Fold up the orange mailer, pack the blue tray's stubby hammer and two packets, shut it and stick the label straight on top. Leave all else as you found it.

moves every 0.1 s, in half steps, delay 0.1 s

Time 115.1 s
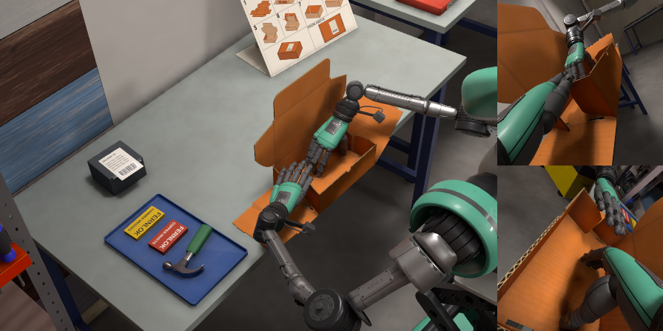C545 R536839583497600499430497429096t516489623i522606624m504605625r487607621l472604602e631799580 L513837544528583548477554419026t539393577i527357597m505347602r482355597l459376584e524796429

L500514506t500501501l500502500
R506520504m501489503 L502516506498502500500t500500501l500500499
R506480502t501502500 Lt502501500l501500500
R508438501503502492500 Lt504501500l501500501
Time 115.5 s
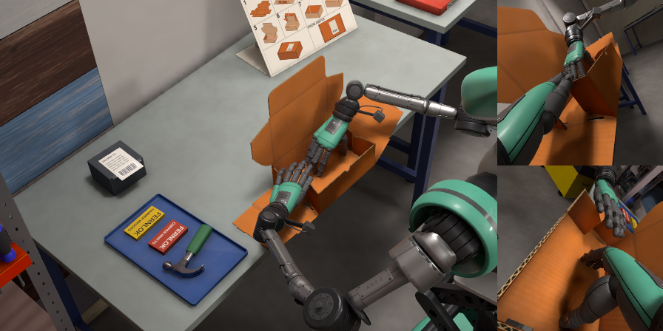C545 R537838583498600499430498429096t517491623i522606624m504605626r487607621l472604602e631799580 L513837545528583548476554419026t540393576i527357597m505347602r482355597l458377582e524797429

R512404503502502498500t499498500m500499500 Lt509502500
R524396504498500500500t498496500m499509498 Lt509502500l500501503
R530398504496500502500m499510498 Lt510503500
R529412506496500502500m499507498 Lt509503500l500502504
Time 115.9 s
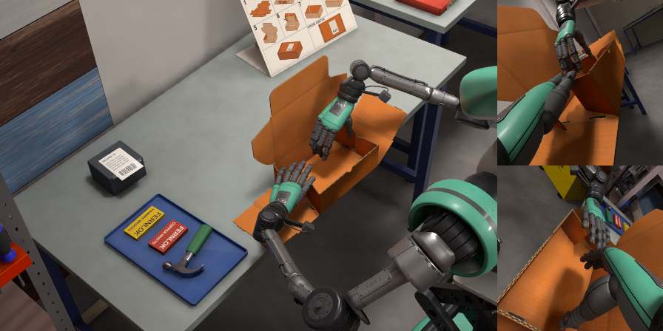C545 R540819583499600499429499429096t516489623i522606624m505601627r487607621l472604602e632795584 L513837546528583548476554419027t548393574i527357597m505347602r482355597l460375581e524797429

R516450505496500502500m500503499 Lt508503500
Lt508503500
R498502500m500501500 L500514500t507503501
Lt507504501l499503504
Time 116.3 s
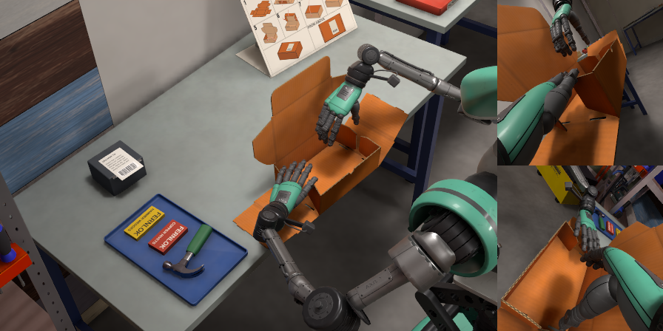C545 R543810584497600497429496430096t515488623i522606624m504606625r487607621l472604602e634793587 L513837546528583548476554419028t554395573i527357597m505347602r482355597l460375582e524797429

Lt506504502
Lt506504502l499503505
R498504502 Ll499504505
R496504502 Lt502503503l499506507
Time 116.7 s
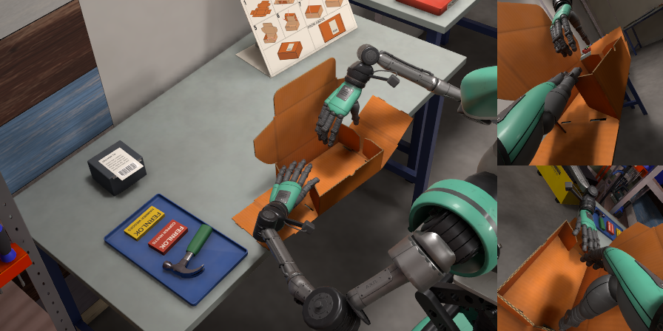C545 R543810584497600497429496430096t515488623i522606624m504606625r487607621l472604602e634793587 L513837546528583548476555420030t559397573i527357597m505347602r482355597l460375582e524797429

hold
hold
Ll499504505
R498502500 Lt501502503
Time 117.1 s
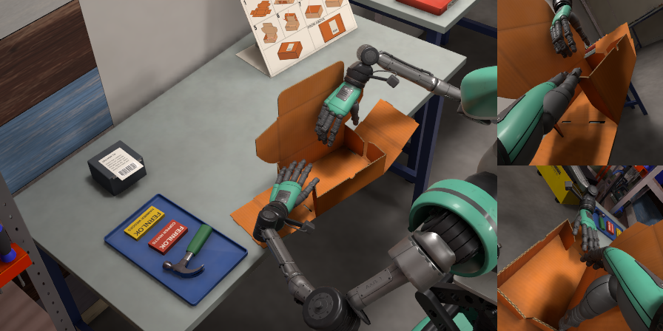C545 R543810584497600497429496430096t515488623i522606624m504606625r487607621l472605602e634792586 L513837546528583548476555420031t558397573i527357597m505347602r482355597l460377585e524797429

R493514492500510498500 Ll498504504
R487532481502522496500 Ll499507507
R484544473502530496500 Lt502502502l499508507
R482550473502534496500 Lt501501502l498503502
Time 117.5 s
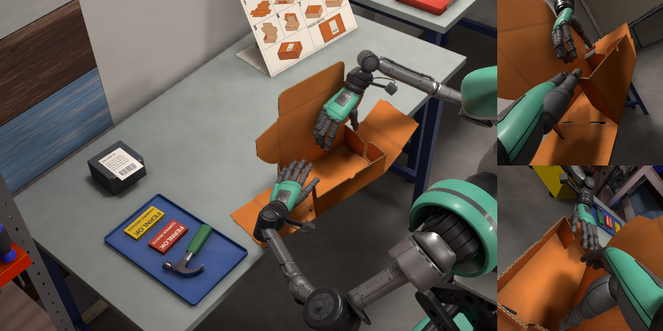C545 R542814581499600498422498437096t515488623i522606624m504606625r487607621l472605602e635794586 L513836546527583549476555420031t558398575i527357597m505347602r482355597l461379588e524797429

R484558479502528498500 Ll498501500
R489566487502518498500 Lt500501501l498500499
R493574492e517522489 Lt497500502l498501499
R496578498500502500500 Lt497500502l498501499
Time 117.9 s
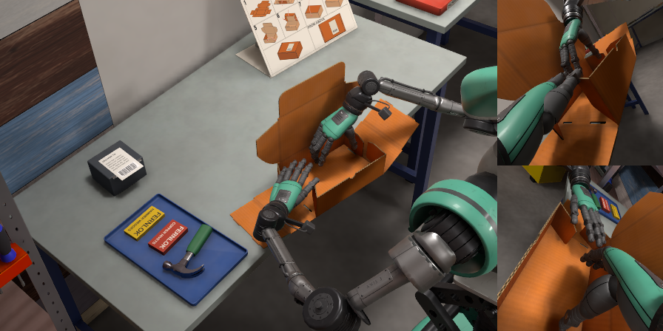C545 R539827577500600500412500452096t515488623i522606624m504606625r487607621l472605602e638801583 L512836546527583549475555420031t558397575i527357597m505347602r482355597l460379588e524797429

R498574500 Lt498500501l498501499
R498562500 Lt498500501l498501498
R494540504500496500500 L502520500496496494500l498501498
R493528511500490498500 L504518500496492494500t500500501l499501498
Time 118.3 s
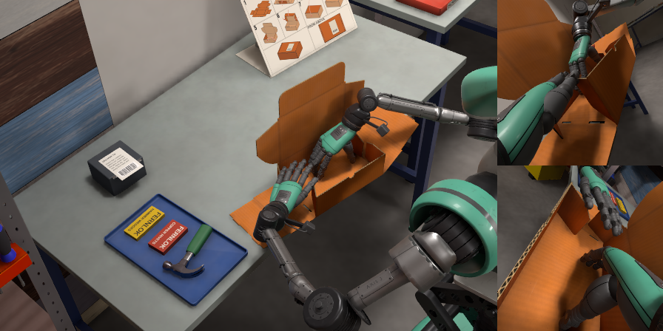C545 R539839577498600499412498452096t515488623i522606624m505606624r487607621l472604602e640804580 L513837546527583548476555420029t553396575i527357597m505347602r482355597l459378587e524797429

R489524515502488494500 L502512502496488498500t500501501l500501499
R487524517502486494500 L502510502498486500500t502502501l500500499
R487524517502484494500t498500500 L502510502498486500500t503502501l501500500
R489524517502484494500m498499502 L504510502498484500500t502502502
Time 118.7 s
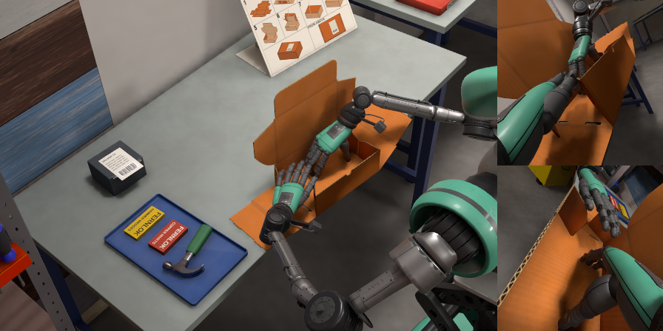C545 R536839579497600499417497444096t517488623i522606624m505607624r487607621l472604602e637803580 L514838546524583550484554417028t551395574i527357597m505347602r482355597l459379584e525796427

R489524517502484494500 L506508502500484500500t503502502
R487524517502482494500 L506508502500484500500l501500501
R491524513502486494500t497499499m498498502 L504508502500488502500
Rt496499499 Ll501500501
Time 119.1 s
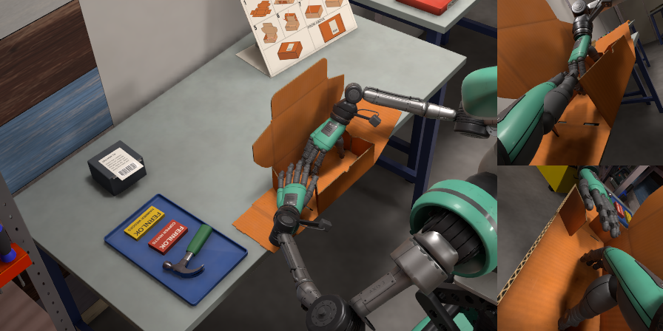C545 R533839582498600499424497435096t517489623i522606624m504608625r487607621l472604602e630800579 L515838546519583552495554416029t553395574i527357597m505347602r482355597l460378584e525795423

Ll501500502
Rm499497502
hold
Rt496499499 Lt501502502l500501502
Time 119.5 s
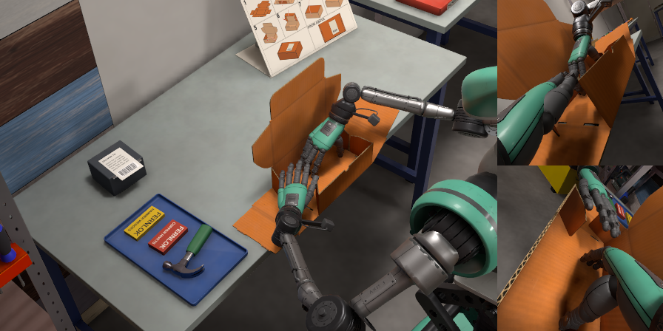C545 R533839582497600499425497434096t516488623i522606624m503608625r487607621l472604602e629799579 L515838546517583553495554416029t553395574i527357597m505347602r482355597l461377585e525794422

Rm500496502 Ll499501502
Rt496499499 Lt500501502l499501501
Lt502501502l499501501
Rm500496503 Lt501501502l499502502
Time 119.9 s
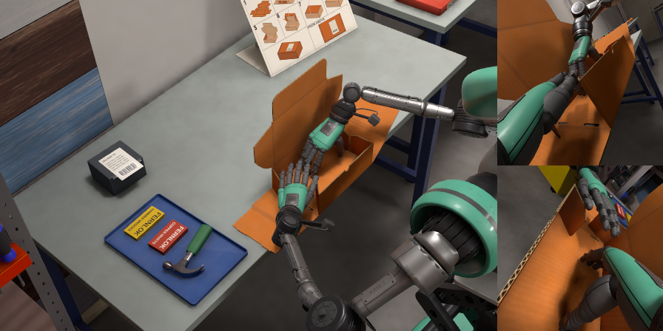C545 R533839582497600499425497434096t515488622i522606624m503608625r487607621l472604602e629799579 L515838546517583553495555416029t552396575i527357597m505347602r482355597l461377585e525794422

Rt496501500m500495503 Lt499501502l499500500
Rt496502500 Lt500502501
Rt497503500 Lt500501501
Rt498504501m500494502 Lt502501500
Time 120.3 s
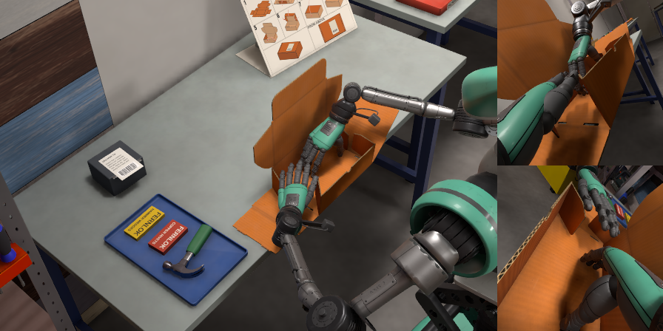C545 R533839582497600499425497434096t514488622i522606624m504608626r487607621l472604602e629799579 L515838546517583553495555416029t551396575i527357597m505347602r482355597l460377585e526794422

Rt499505501 Lt504501500
Lt501500500
Rm501493501
Rt500504501
